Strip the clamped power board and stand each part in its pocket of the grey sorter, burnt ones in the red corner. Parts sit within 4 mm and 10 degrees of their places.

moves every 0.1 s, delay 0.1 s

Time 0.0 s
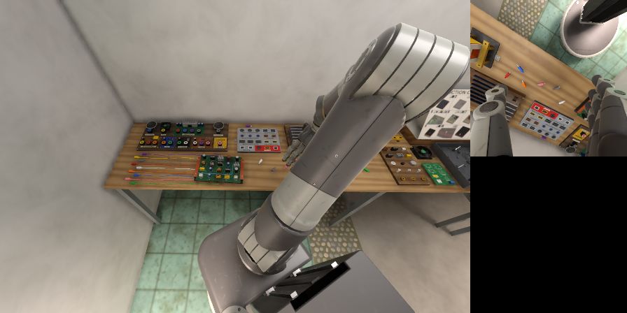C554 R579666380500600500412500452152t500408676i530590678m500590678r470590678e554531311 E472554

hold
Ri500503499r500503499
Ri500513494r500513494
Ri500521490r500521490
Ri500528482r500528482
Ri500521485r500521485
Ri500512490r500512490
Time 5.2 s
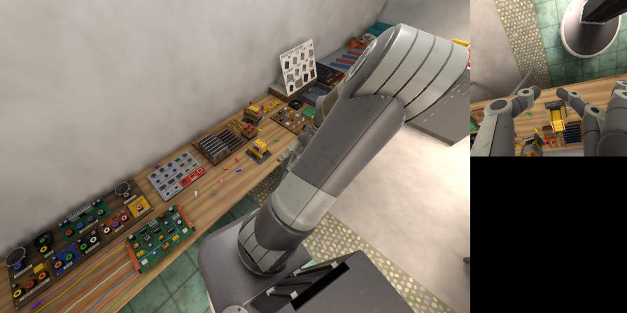C554 R579667379500600500412500452029t500472676i530622659m500525678r470622659e555531311 E472553

E555500
E589500
E617500
E632500
E633500
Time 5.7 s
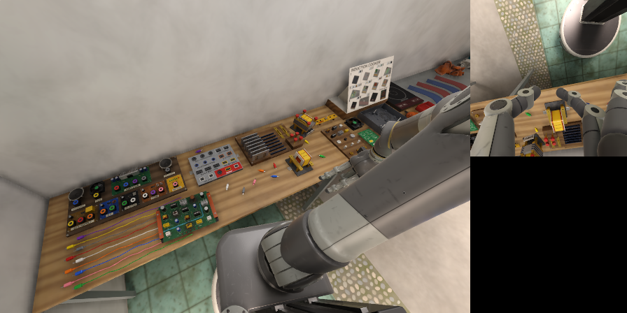C554 R630667338500600500401500489029t500472676i530622659m500525678r470622659e581531284 E495553

E619500
E591500
E555500
hold
hold
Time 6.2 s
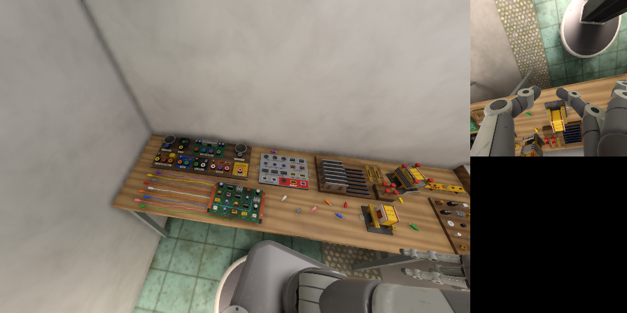C554 R665667258500600500409500541029t500472676i530622659m500525678r470622659e596531237 E525553

hold
hold
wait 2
R498501512500497500500t500501500i500502498m500499500r500502498
R496502527500493500500t500504499i500501499m500494499r500501499
R493504545500491500500t500501500i500502498m500499500r500502498
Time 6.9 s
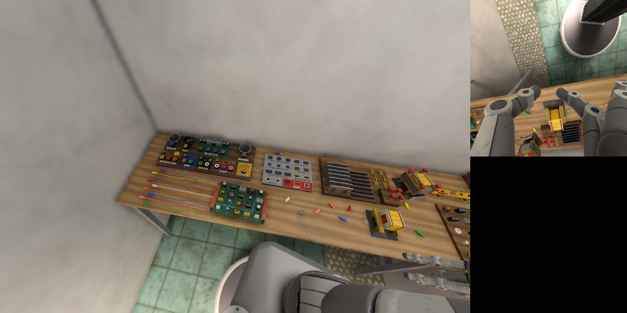C554 R665667258500600500408500540028t500473676i530622659m500525678r470622659e596531236 E526554

R489505559500489500500i500504496r500504496
R484506564500489500500
R481506564500489500500
R477506561500488500500i500503497r500503497
R474506560501488501500
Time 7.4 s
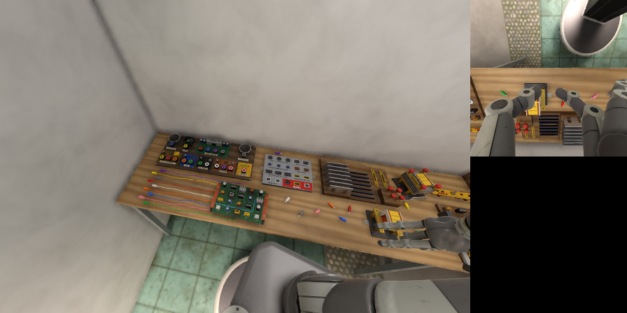C554 R657671290500600500402500520026t500474676i530621660m500523678r470621660e600533246 E526553

R471506559501489501500
R468506557501489500500
R464506556500489500500i500503497r500503497
R461506553500489500500
R458507550501489500500
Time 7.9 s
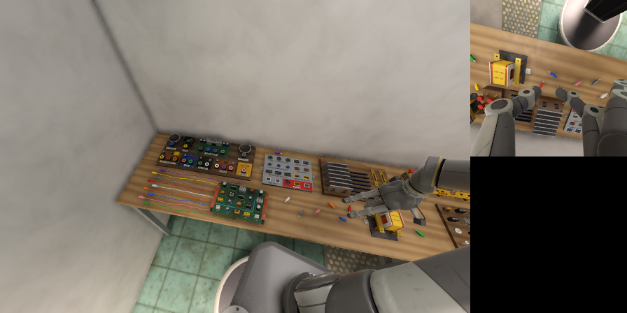C554 R639674321499600499400499499026t500474676i530620661m500524678r470620661e601535261 E526553

R456507548501488500500i500503497r500503497
R453506546501488501500
R451507544500489501500i500503497r500503497
R449507541500489500500i500503497r500503497
R447507538501489500500i500503497r500503497
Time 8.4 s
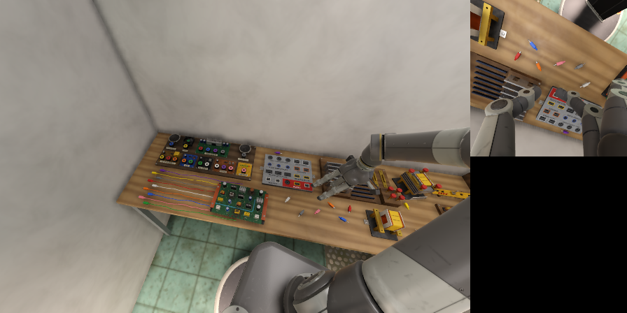C554 R613678346499600499403498477026t500474676i530618663m500524678r470618663e598539277 E526553

R444507535501489501500i500503497r500503497
R443508532500489501500i500504496r500504496
R442508529500489500500
R440508526501489500500i500506495r500506495
R438508523501488501500
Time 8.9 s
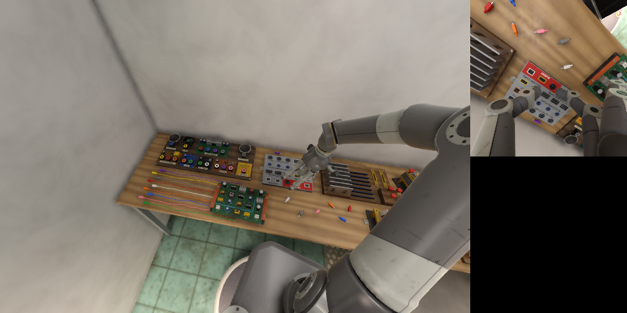C554 R581682364499600499410498457026t500474676i530615665m500524678r470615665e591544293 E526553

R438509520500488501500
R437510516500489500500i500505496r500505496
R436510513500489500500i500505496r500505496
R436509510501489501500i500505496r500505496
R436510507501489501500i500505496r500505496
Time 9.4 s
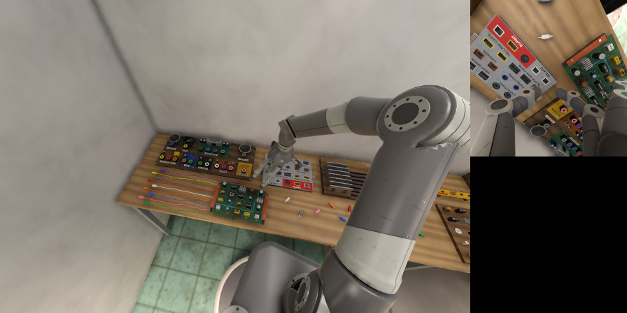C554 R546688373498600498421497439026t500474676i530621661m500524678r470621661e578549308 E526553

R436511504500489501500
R435513500500489500500
R436513497500489500500r500502498
R436514494500488501500i500502498
R437518491501488501500
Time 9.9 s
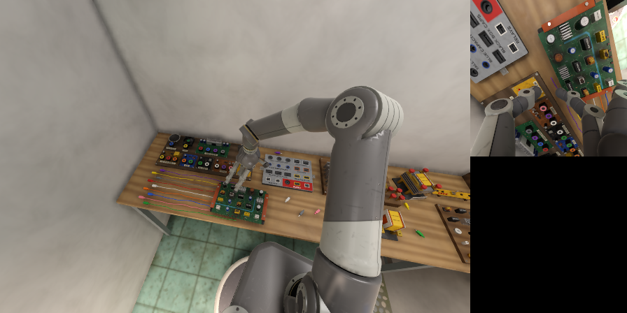C554 R510694373499600497436497423026t500474676i530623659m500524678r470623659e561557320 E526553

R440521489501489501500
R453523490500490500500i500503497
R468523492500492501500
R484521495500495501500
R495516499500497501500
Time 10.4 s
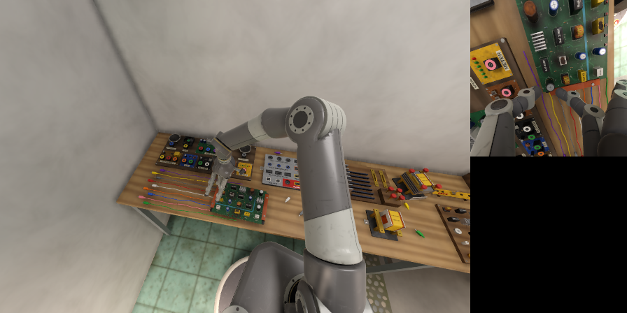C554 R485707367499600497451496413026t500474676i530623659m500524678r470623659e544568327 E526553

R500509500
hold
hold
hold
R500503499501500500500
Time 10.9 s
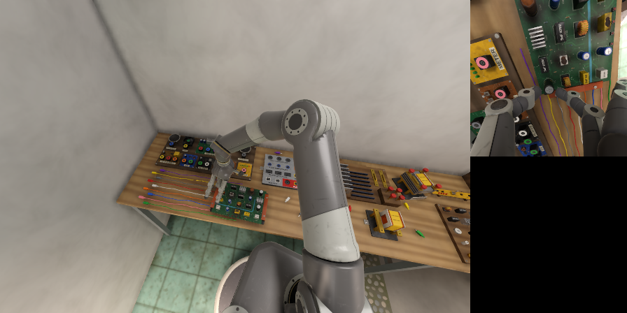C554 R484710367498600497453496412026t500474676i530622659m500524678r470623659e542571329 E526553

R500507498
R500508498
R501506499e502506503
R501503500
hold
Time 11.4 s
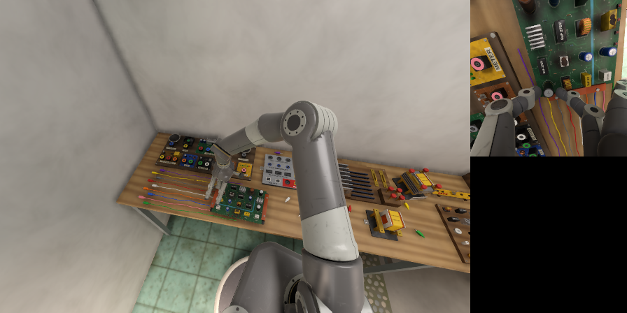C554 R485713367498600497453497412026t500474676i530622659m500524678r470623659e542572330 E526553

hold
hold
R500500500t500505500i500502498m500495500r500502498
hold
Rt500505500
Rt500505500m500500501
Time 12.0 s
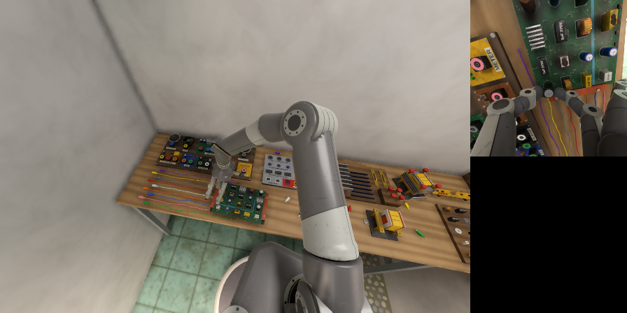C554 R484713367498600497453497412020t500477676i530622660m500521678r470622659e542573330 E526553

Rt500505498m500493497r500502498
Rt500514494i500499500m500476490r500499501
Rt500523489i500496503m500462480r500496504
Rt500526487i500493506m500459477r500492506
R500497500t500526487i500494504r500491507
R500492500i500495503m500460478r500492506
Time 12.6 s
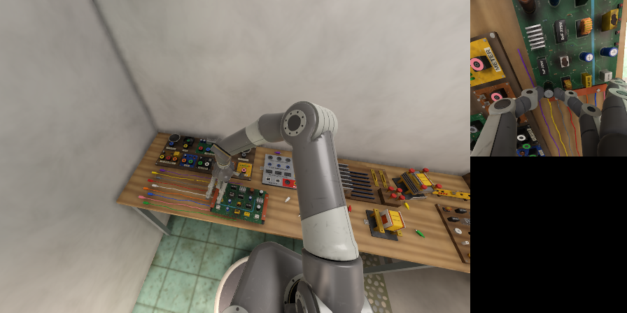C554 R485713367498600497453497412015t500480675i530614666m500518677r470616664e542573330 E526553

R500484500i500496503r500492505
R500479499i500492505r500493504
R507477504r500495503
R518477513i500497502r500493504
R532482523i500497501r500493504
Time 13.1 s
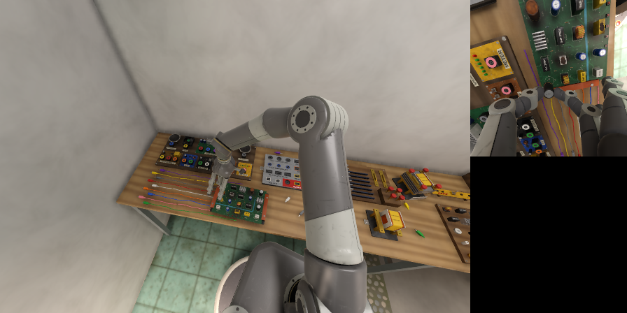C554 R487703368498600498453497412014t500480675i530604672m500518677r470606671e545567328 E526553

R543491532500499500500
R549497536
R551499537500499500500i500496502r500497501
R552500538500499500500i500494503
R552500538500499500500
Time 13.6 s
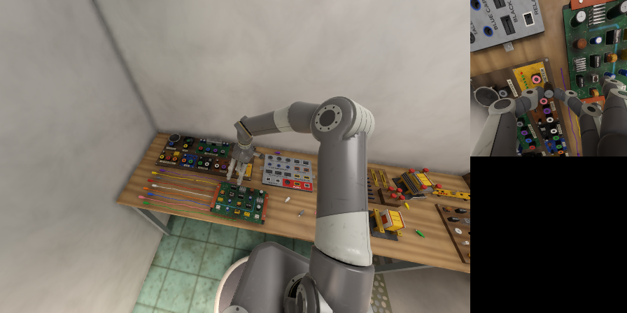C554 R511699387498600498455497411014t500480675i530601674m500518677r470598675e559568328 E526553

R551500537r500497501
R551500537500499499500i500497501
R551501537
R550502537501499500500
R545508533501499500500
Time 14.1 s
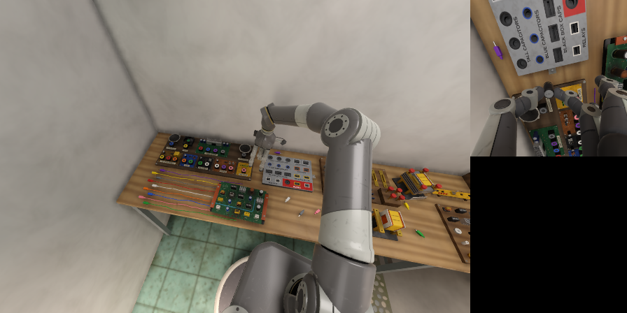C554 R539700408498600497456496410014t500480675i530595676m500518677r470595676e569579331 E526553

R536517526
R523523517501499499500
R510524508
R502520503
R500514500
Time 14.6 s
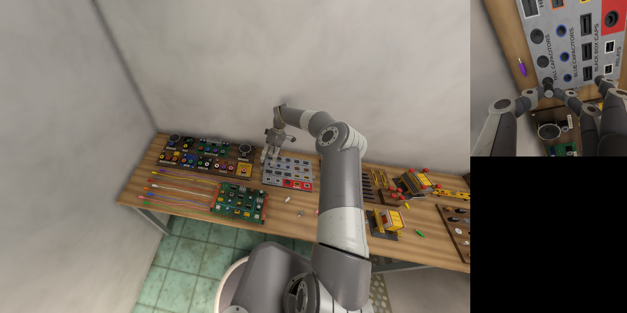C554 R552710418498600497458497409014t500481675i530594676m500518677r470595676e572594335 E526553

R500508500
R500503500
hold
hold
R500502500499500501500
R499504500498500501500
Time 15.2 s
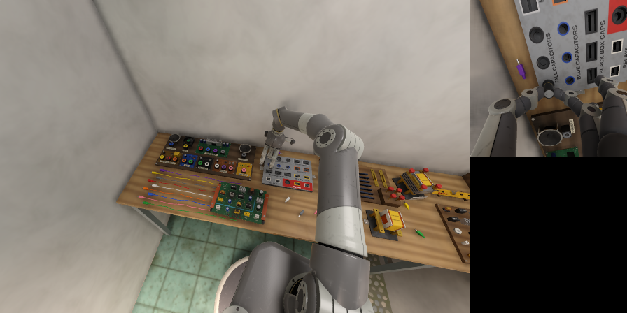C554 R552713419499600498458497409014t500481675i530594676m500518677r470595676e572597336 E526553

R499507500
R499508500
R500505500
R500502500
hold
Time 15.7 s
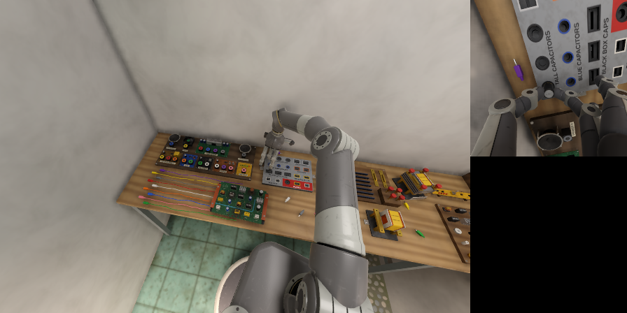C554 R552716419498600496458495410014t500481675i530594676m500518677r470595676e571600336 E526553

hold
R500500500t500513495m500478491
Rt500501500m500499500
Rt500498500m500501500
R500500500t500497500m500502500
Rt500497500m500503500
hold
R500499500t500498500
R500492500t500498500i500513494r500512494
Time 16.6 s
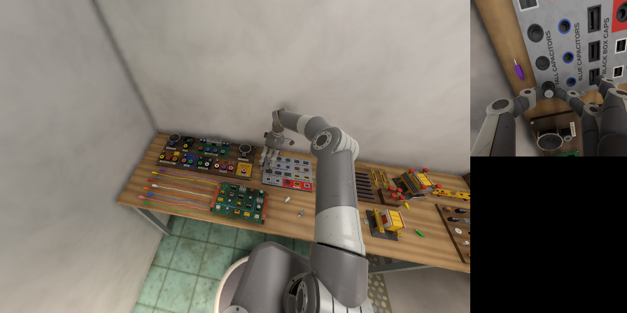C554 R552716419498600496458495410023t500477675i530594676m500523678r470595676e571600336 E526553

R500483498500501501500t500498500i500517491m500501500r500520489
R498473492500504500500t500498500i500520487m500501500r500520488
R495469483501507499500i500518487r500516489e510463488
R490475469501509499500i500514489m500501500r500512491
R487486458501511499500r500509493
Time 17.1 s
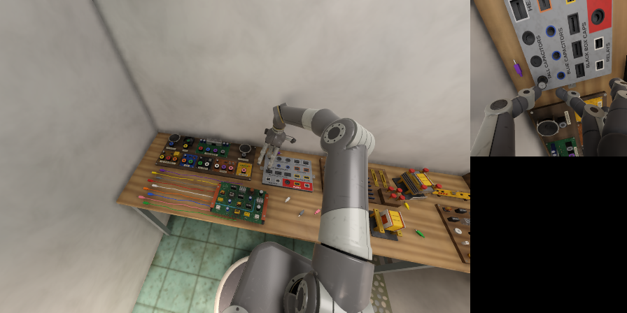C554 R551704413498600497451497413026t500474675i530617663m500524678r470617663e574589333 E526553

R484493451501512499500i500505496
R482497444501513499500r500502498
R481499440501514499500
R480500437501515499500
R479501436501515498500r500503497
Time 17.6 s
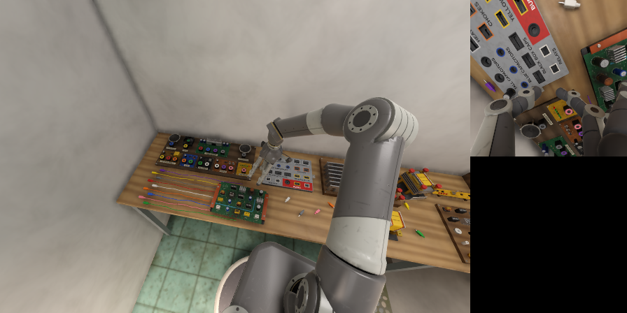C554 R542702384500600502431501428027t500474675i530625657m500524678r470622659e575565322 E526553

R479504436501515498500
R481509444500513498500
R488518462499510499500
R494523481499507499500
R498521493
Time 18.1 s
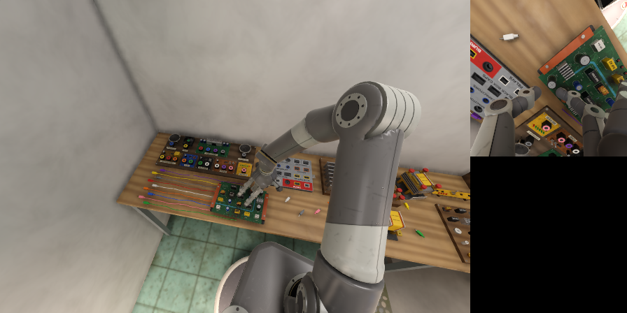C554 R534707357504600503416505446027t500474675i530625657m500524678r470623659e561551316 E526554

R499515498
R500509500
R501505499
R500502500
hold
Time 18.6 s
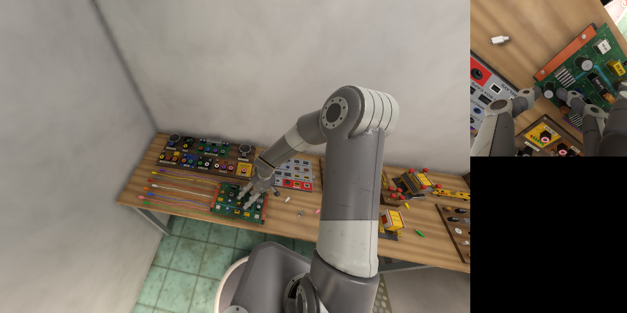C554 R533713355505600502415505447027t500474675i530625657m500524678r470623659e557556319 E526553

hold
Rt500501501m500497500r500502498
R500500501t500504501m500495500
Rm500495500
Rt500505500m500495500
Rt500506500m500499500
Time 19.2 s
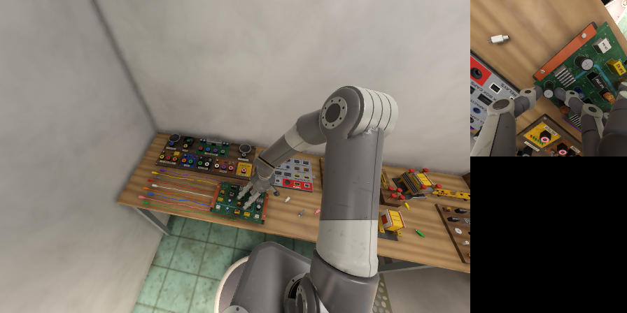C554 R533714356505600502415505447020t500477676i530625657m500521678r470622660e557556320 E526553

Rt500505498i500499501m500492497
Rt500515494i500495504m500476490r500499500
Rt500524488i500493506m500462480r500496503
R500495500t500527486i500493506m500459477r500493506
R500488500t500528487i500492506m500459477r500494505
R501480499t500527487i500492506r500495503
R502474501i500492506r500496503
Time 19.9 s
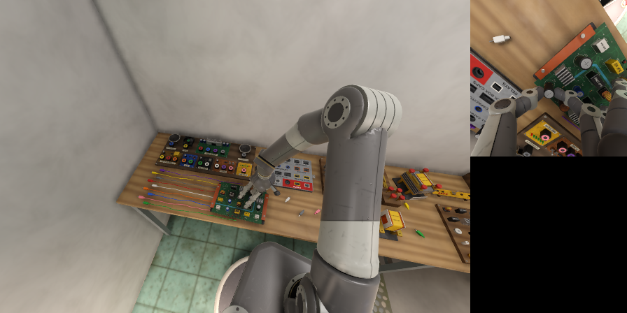C554 R533711356505600503415505447015t500480675i530617663m500519678r470613666e558554318 E526553

R508470510i500492505r500497502
R517471521t500526488i500492505
R529482536500499500500
R539493548i500493504
R543499552500499501500i500494503r500499501
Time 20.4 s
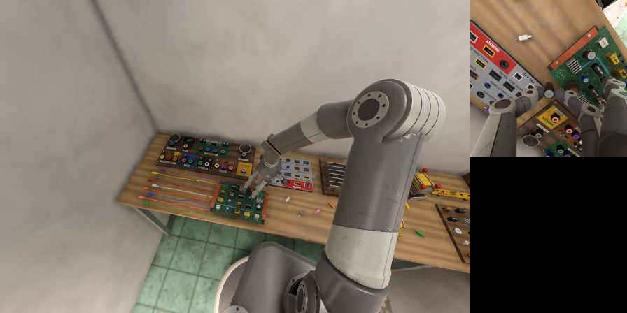C554 R540697365505600503416506447015t500480675i530606671m500519678r470608670e567549312 E526553

R543500552
R542500551501499500500i500496502
R542500552501498499500i500496502r500500499
R543502553
R541507550501499499500
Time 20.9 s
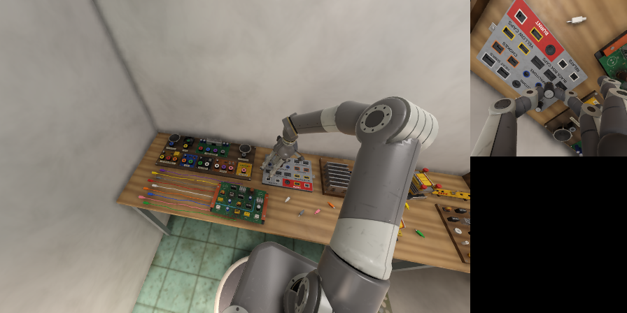C554 R563697394504600503417505445015t500480675i530598675m500519678r470606672e580564320 E526553

R534518541501499500500
R524527530501499500500i500498500r500505497
R512530516501499499500
R503527506
R500520501
